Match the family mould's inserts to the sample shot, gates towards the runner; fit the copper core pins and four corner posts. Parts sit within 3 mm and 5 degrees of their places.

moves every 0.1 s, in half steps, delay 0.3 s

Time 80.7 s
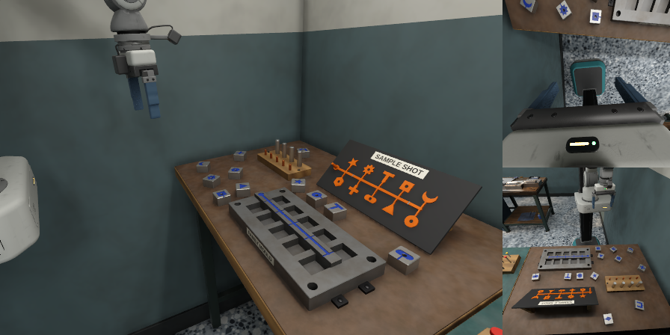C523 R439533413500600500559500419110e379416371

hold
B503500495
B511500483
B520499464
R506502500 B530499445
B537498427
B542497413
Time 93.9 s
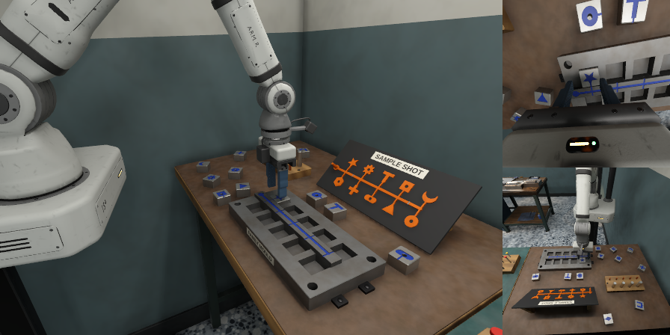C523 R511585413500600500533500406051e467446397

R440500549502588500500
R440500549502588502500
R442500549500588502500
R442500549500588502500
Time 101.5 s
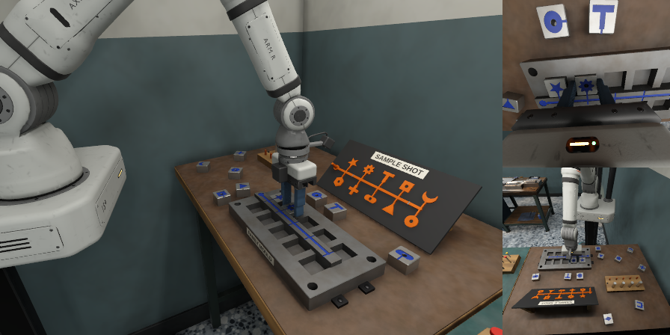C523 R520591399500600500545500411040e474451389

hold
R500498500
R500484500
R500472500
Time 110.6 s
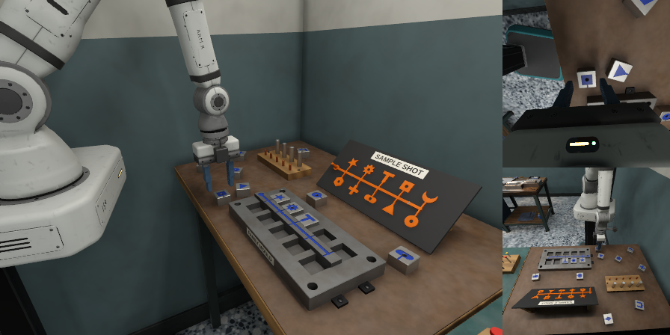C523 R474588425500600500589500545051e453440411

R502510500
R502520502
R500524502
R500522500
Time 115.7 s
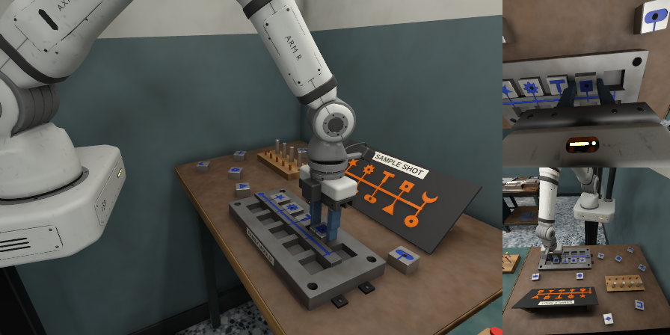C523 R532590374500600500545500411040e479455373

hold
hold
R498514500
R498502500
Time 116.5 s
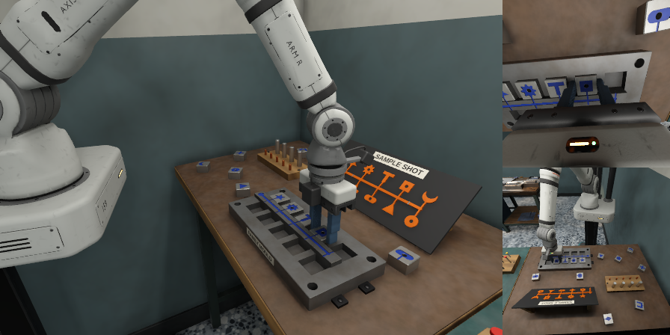C523 R532591374501600500545500411040e479455373

hold
R500496500
R500480500
R498464502500500500505
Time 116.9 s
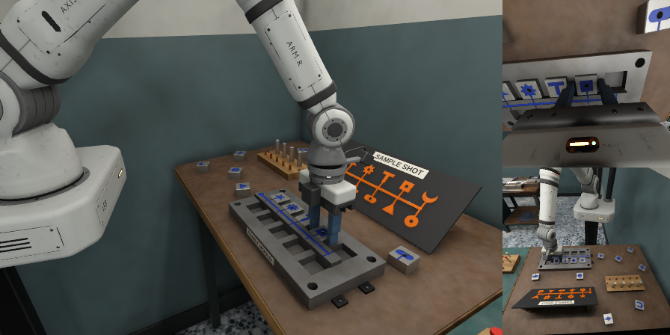C523 R532591374500600500545500411046e479456373

R489462515500502500500
R476472531500504500500
R457486558500508500500
R438494583500512500500
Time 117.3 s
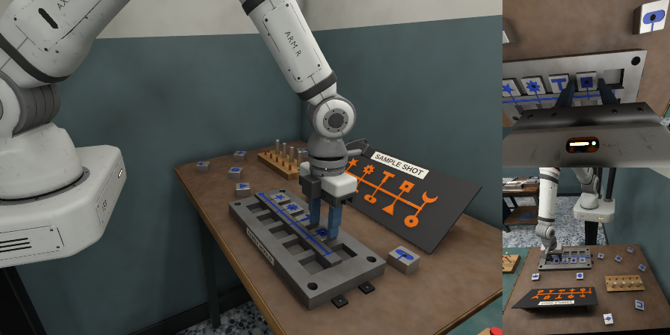C523 R531585375500600500545500410050e476452374

R427500598500516500500
R425500602500516500500
R425500604502516500500
R423500604502516502500
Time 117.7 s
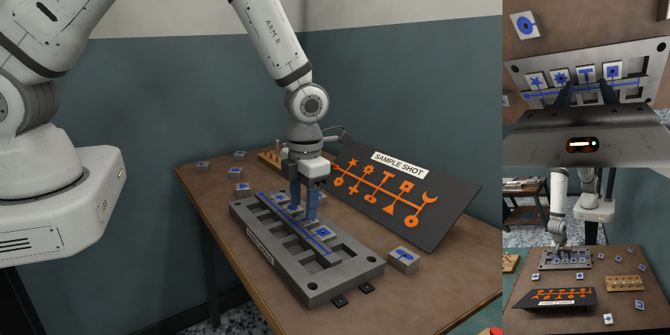C523 R522584388500600500539500408051e472447380

R423500604500516502500
R423500602500516500500
R423500602502516500500
R423498604502516502500
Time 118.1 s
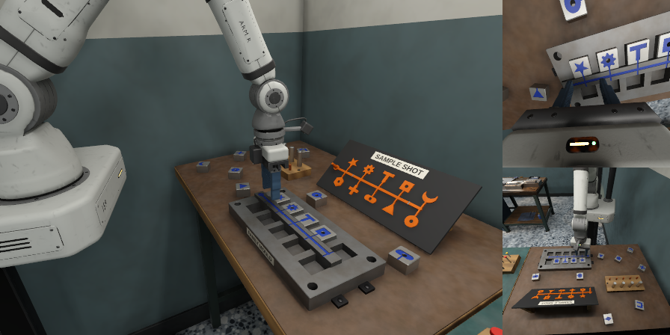C523 R506584410500600500527500404051e465443394

R423500604502516502500
R423500604502516500500
R423500604502516500500
R423500604500514502500
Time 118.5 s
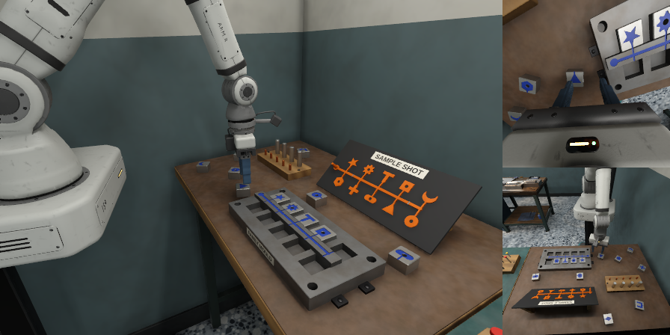C523 R487584434500600500514500401051e454441411

R423500604500514502500
R423500604502516502500
R425498604502516500500
R429500600502516500500
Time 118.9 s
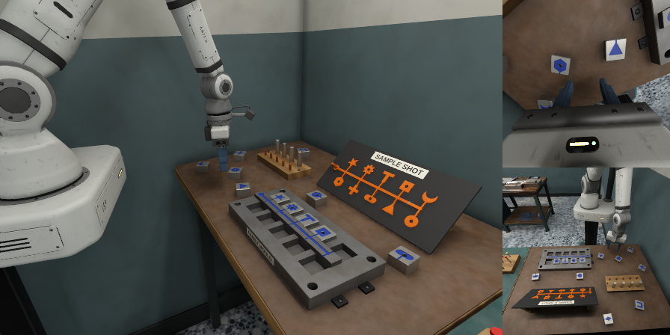C523 R471584456500600499503499400051e443441425

R440508583502512502500
R455516560500510502500
R478520533
R493524512
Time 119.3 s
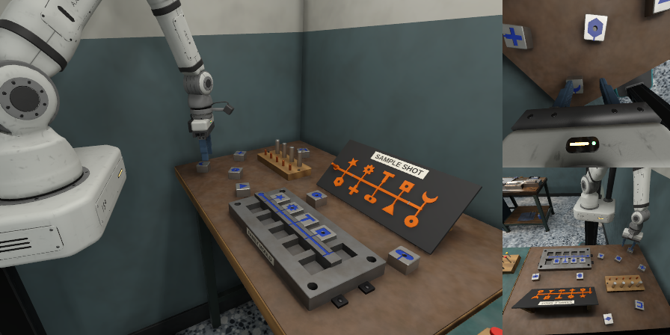C523 R458584474501600500493500400051e435443433

R500516502
hold
hold
hold
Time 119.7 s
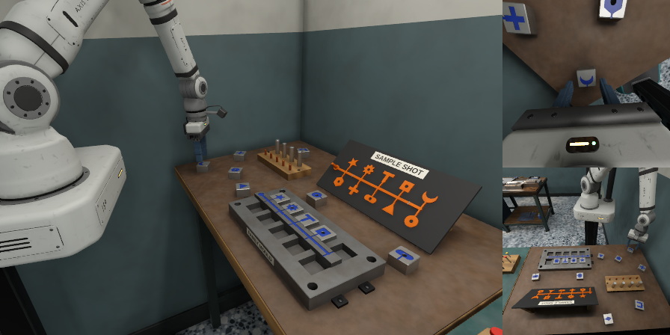C523 R453588480500600500490500401051e432448440

hold
R500500498
R502500498
hold
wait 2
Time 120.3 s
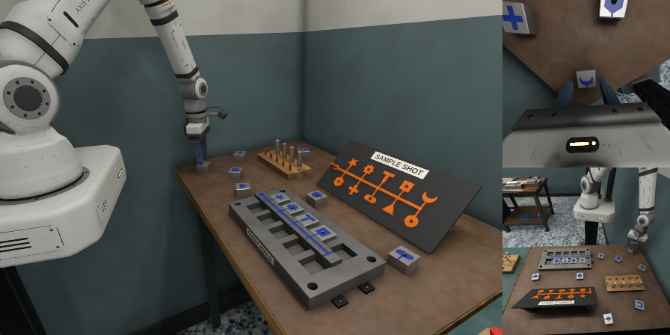C523 R453588480500600500490500401051e433448440

R500510500
R500520500
R500526500
R500524500
R500518500
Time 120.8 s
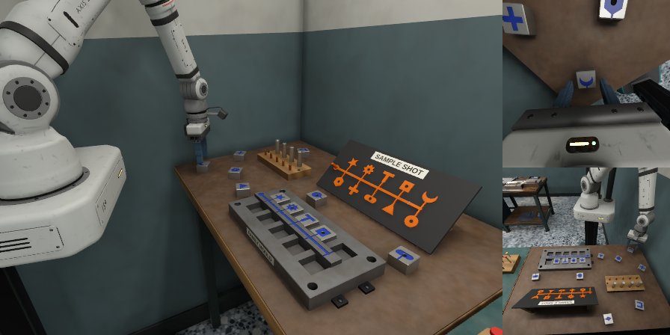C523 R454590480500600500490500401051e433449441

R500510500500500500460
R500504500500500500460
R500500500502500500460
R500498500502500500460
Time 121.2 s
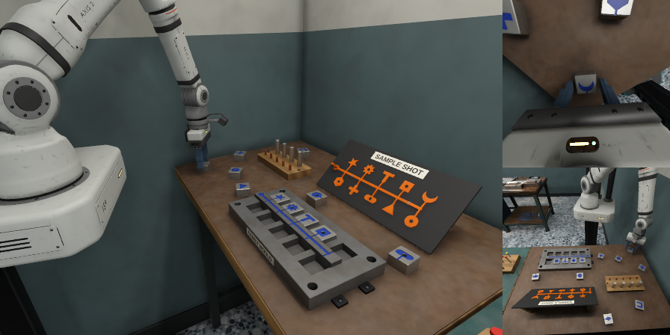C523 R454594480500600500490500401051e434452443

R500500500500500500490
R500500500500500500490
R500496500500500500490
R504480496
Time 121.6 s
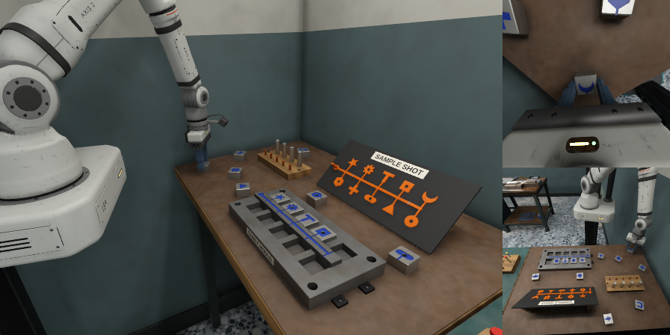C523 R454594480500600501490501401040e434452443

R509458489500498500500
R524434465500494500500
R541424440500492500500
R560442417500490500500
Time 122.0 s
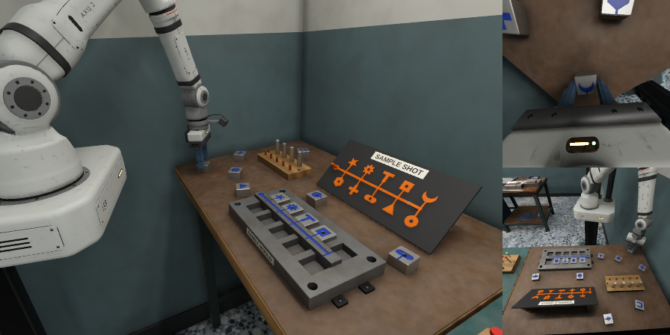C523 R454592479500600500490500400040e434449440

R569470402500486500500
R575490396498486500500
R577496394498486498500
R575500394498486498500
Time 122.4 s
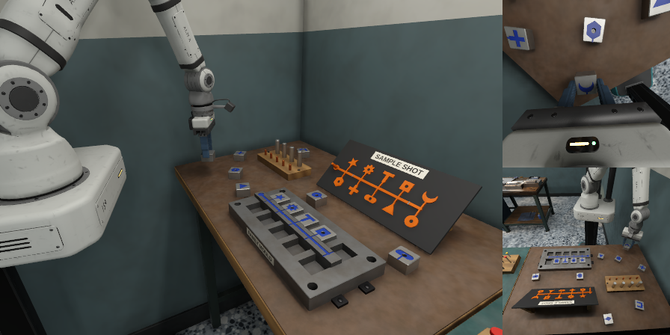C523 R464580466500600501497501400040e438439426

R575500394500484498500
R575500394500484500500
R577498394498486500500
R577498394498486500500
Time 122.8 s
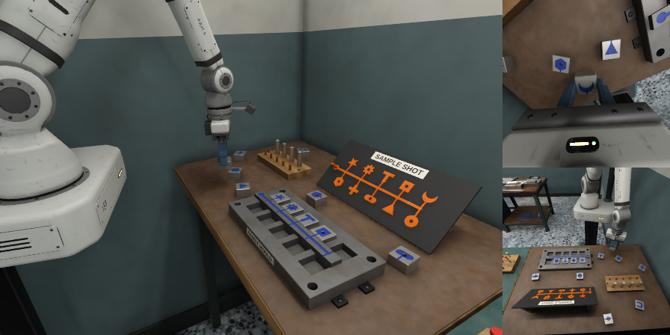C523 R479579444500600500507500400040e448438414

R577498394500486498500
R575498394500486498500
R575498394498486498500
R577500396498486500500
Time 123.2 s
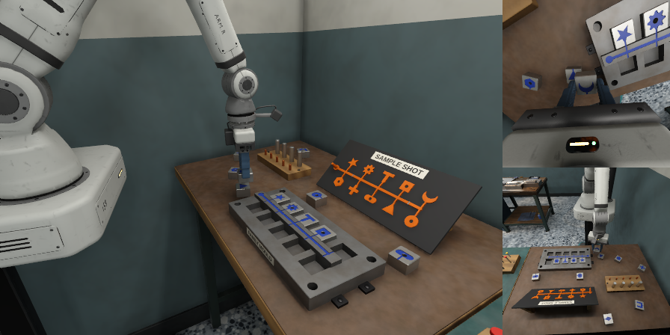C523 R493579425499600500516501401040e455438404

R577500394498484500500
R577500394498484500500
R577498394500486498500
R577498394500486498500
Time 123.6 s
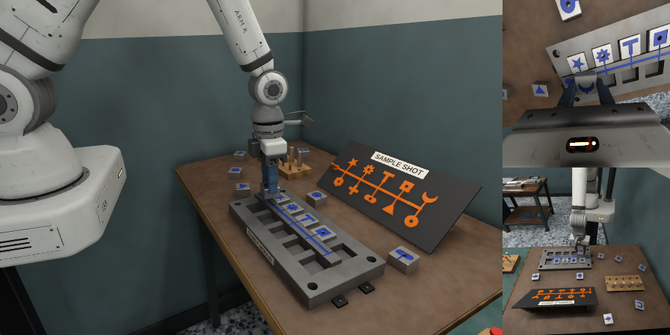C523 R511579400499600501528501404040e465441387

R575498396498486498500
R569498402498486500500
R562498415500488500500
R543502440500492498500
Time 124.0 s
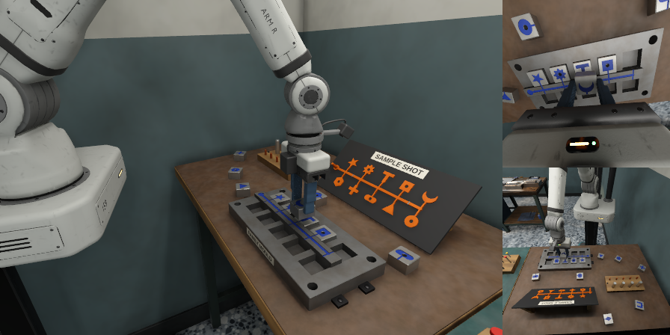C523 R527579378500600501538501407040e472447374

R524508467498496498500
R509514489
R504518498
R500514500
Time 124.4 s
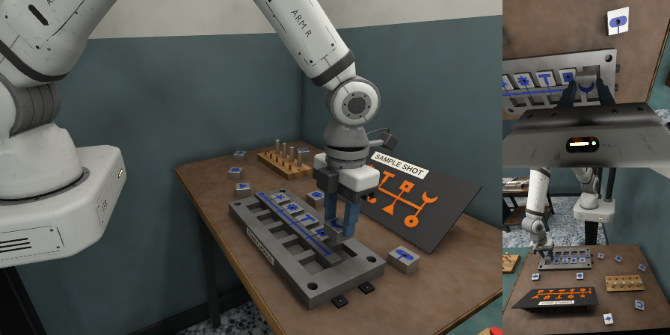C523 R538580362500600501545501410040e476452367

hold
hold
hold
R500502500
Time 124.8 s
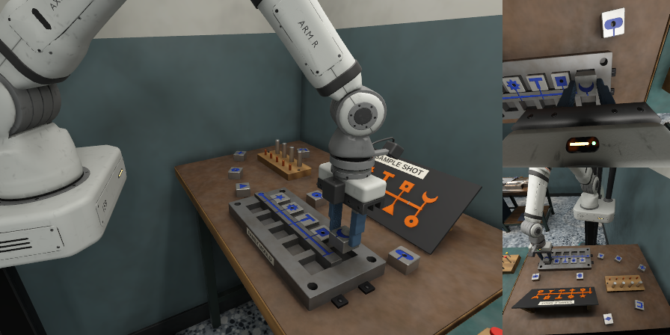C523 R539583361500600500545500411040e477454366

R498506500
R496512498
R496516498
R496520498
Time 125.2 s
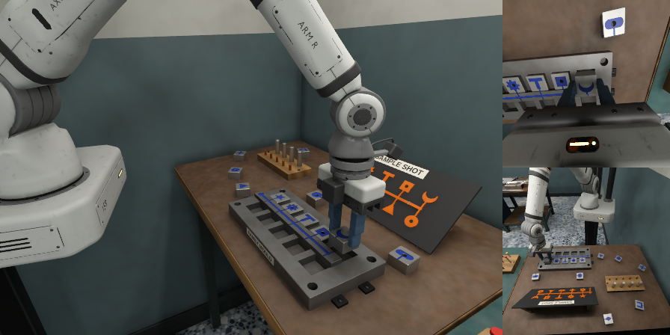C523 R539584361500600500545500411040e478454366

R498520498
R500520500
R500524500
R500530502
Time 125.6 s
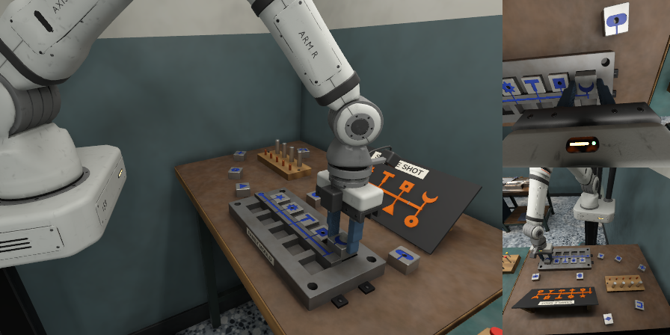C523 R538588361500600500545500411040e479457366

R500532502
R498532500
R498530500
hold
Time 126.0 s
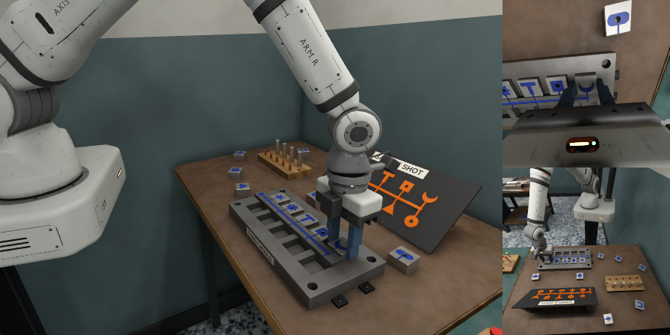C523 R538590361501600500545499411040e481459366

hold
R498514500
R498502500
R498498500
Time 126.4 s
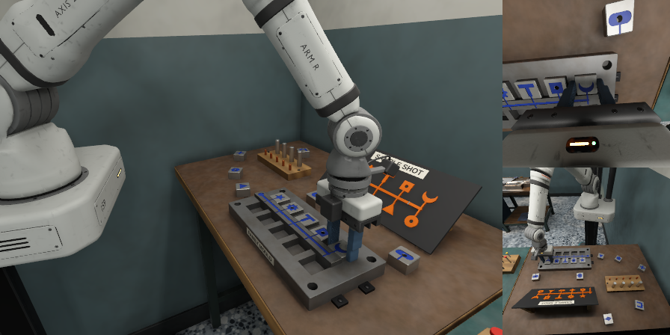C523 R538591361500600500545500411040e481459366

R498500500500500500510
R498500500500500500506
hold
hold
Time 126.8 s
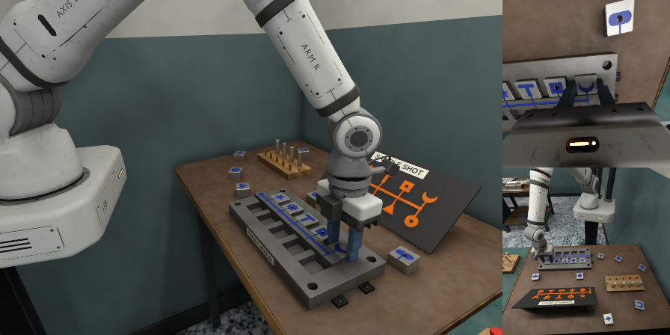C523 R538591361500600500545500411040e481459366

R500496500
R500480500
R498464502500498500505
R495462510500494500500
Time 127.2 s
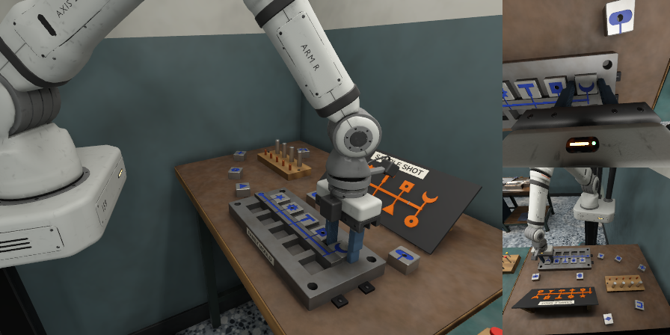C523 R538591361500600500545500411046e481459366

R487472523500484500500
R473486551500466500500
R456494580500446500500
R445498603500432500500
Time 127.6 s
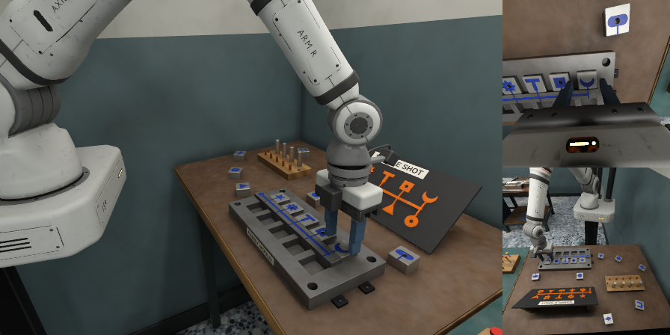C523 R537585363500600500548500412051e477454367

R440500611500424500500
R438500615500422500500
R438500615500424500500
R438500615500424500500
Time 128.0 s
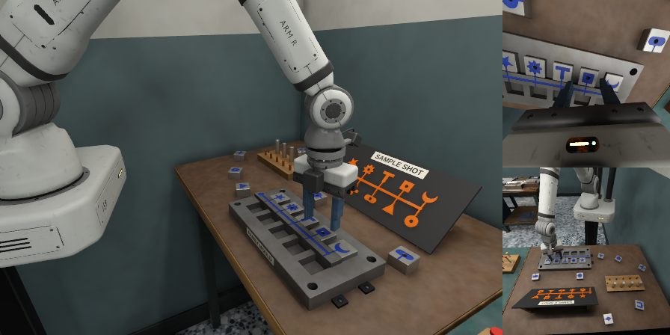C523 R528584380501600500579500439051e473448379

R438500613500422502500
R438500613500422502500
R438500615500424500500
R438498615500424500500
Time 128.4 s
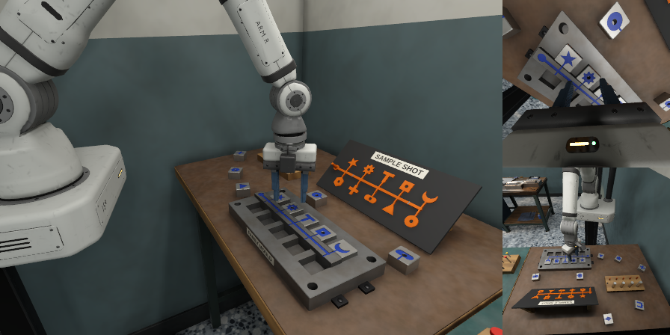C523 R515584404501600500600499491051e467445394

R438498615502424500500
R440500613502424500500
R440500613500422500500
R440500615500422500500
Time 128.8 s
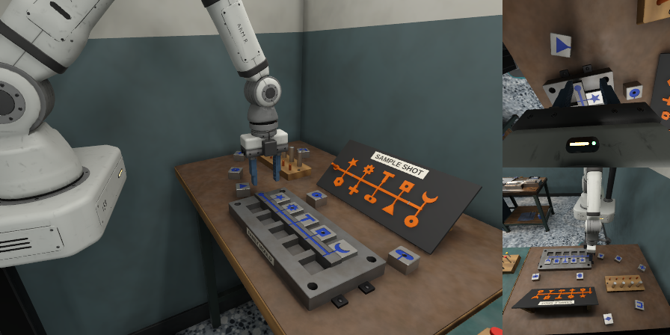C523 R502583428500600499589500546051e460444408

R440500611500426500500
R451506591502440502500
R463516566502456502500
R482522535502476500500
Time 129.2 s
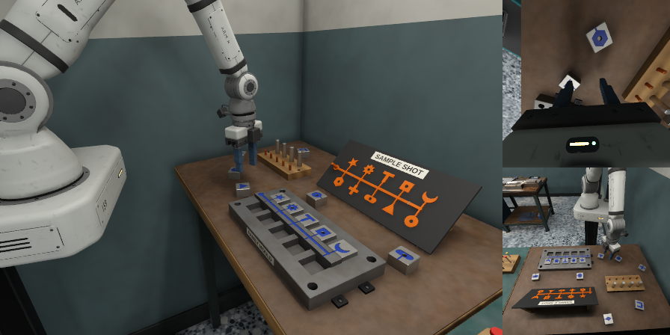C523 R489584452501600500550500587051e451445422

R493524512500490500500
R500516502
hold
hold
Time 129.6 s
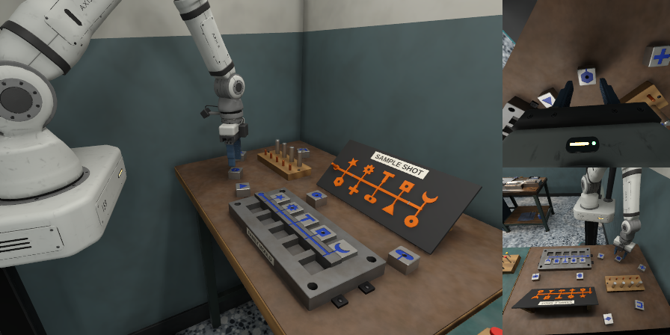C523 R482587464500600500524500597051e449449429

hold
R498510500
R498522500500498500500
R498526502
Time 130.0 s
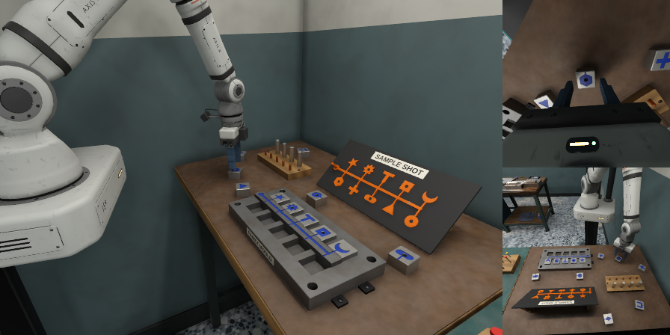C523 R482588464500600500523500597051e450449429

R500522502
R500516500
R500510498500500500460
R500504500500500500460
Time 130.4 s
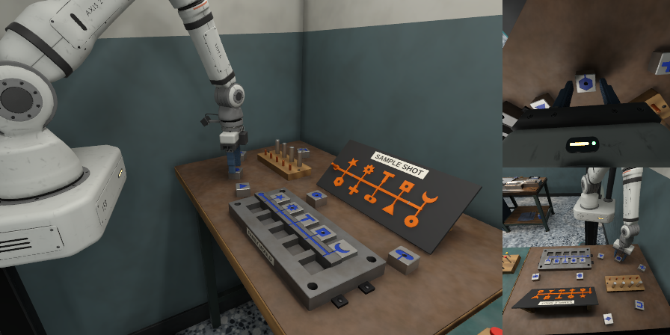C523 R482593465500600500523500597051e451452431

R500500500500500500460
R500500500500500500460
R500496500
R500480498502504500500
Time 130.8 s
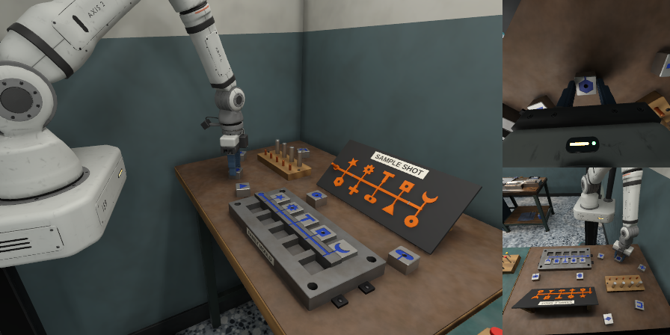C523 R482595465500600500523500597040e452454432

R502458492502510500500
R505434476500526500500
R510424459500546500500
R515442441500566500500
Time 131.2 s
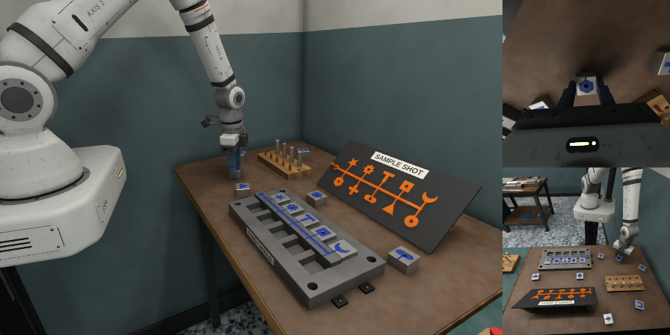C523 R482592464500600500524500597040e452453431

R518470429500580500500
R520490425500586502500
R522496425500586502500
R520498423498586500500
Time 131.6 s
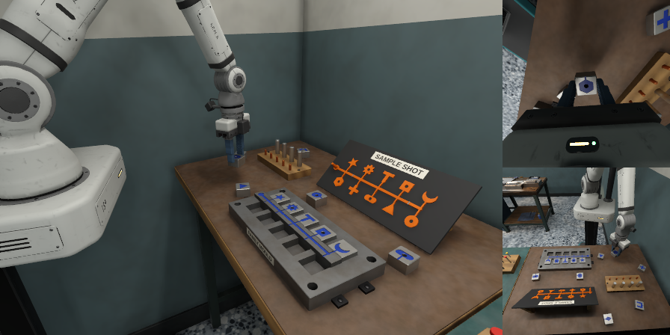C523 R485580453500600501565499576040e449441419

R520498425498586500500
R520498425500586500500
R518498423500588500500
R518498423500588500500
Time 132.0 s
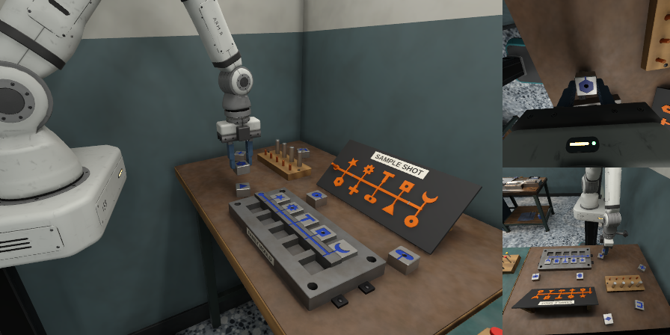C523 R489579437500600500597500523040e452439411

R520498425500586500500
R520498425500586500500
R520498425500586500500
R516498431500580500500
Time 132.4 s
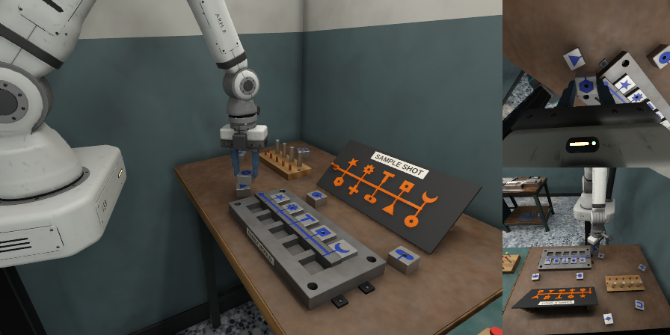C523 R494579421500600501592500460040e455437401

R515498441500568500500
R510502461500546500500
R505506480500524500500
R502514492498510500500
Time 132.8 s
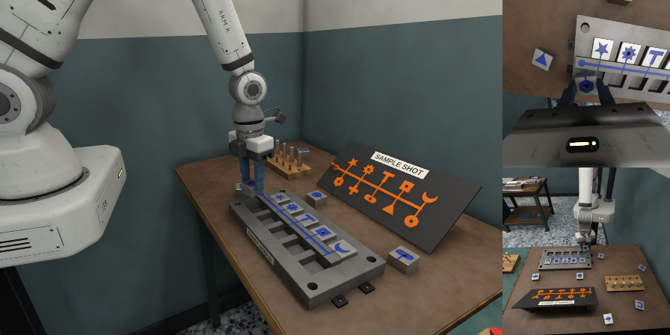C523 R497579406500600501555500416040e458437393

R500518498
R500512500500500500500
hold
R500498500
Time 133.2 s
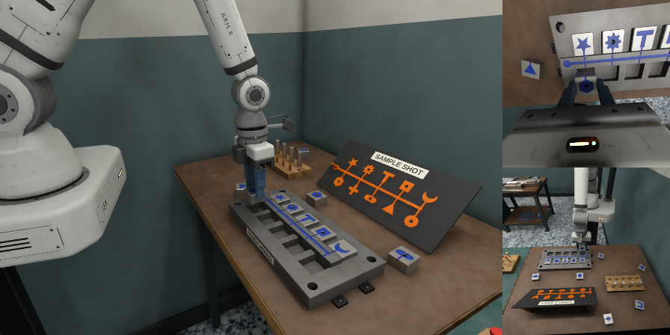C523 R498582403500600500545500411040e461439392

hold
hold
hold
R500500500
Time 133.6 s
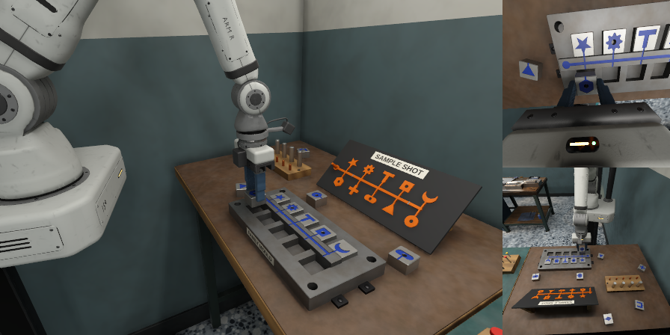C523 R498583404500600500545500411040e461439392

R502506500
R504512502
R504518502
R502520502
R502522502
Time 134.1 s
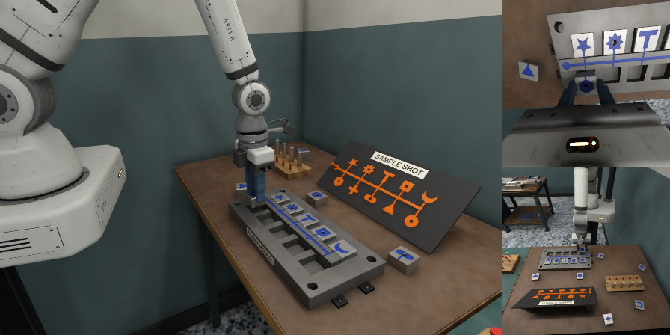C523 R499584404500600500545500411040e463440393

R500522500
R500526500
R500528500
R500528500
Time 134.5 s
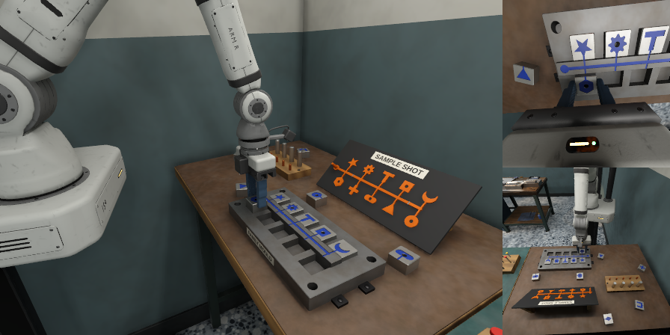C523 R499588404500600500545500411040e465443393

R500526500
R500526500
R500528500
hold
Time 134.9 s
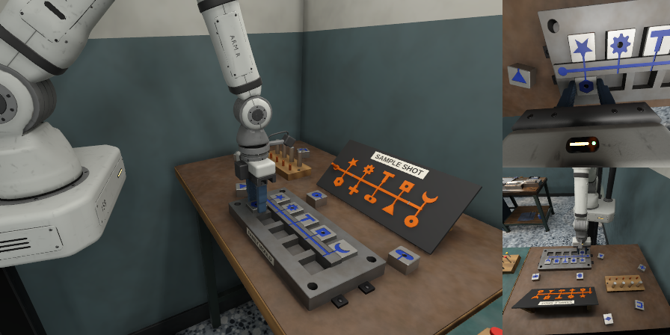C523 R499591404500600500545500411040e467445394

hold
R500514500
R500500500
R500498500
R500500500500500502510
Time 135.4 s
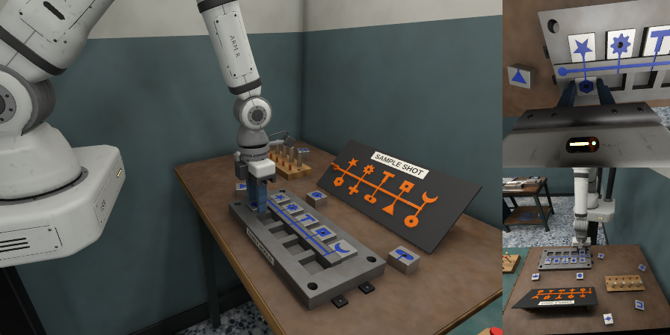C523 R499591404501600500545500411040e467445394

R500500500500500502506
hold
hold
R498496500500500500500
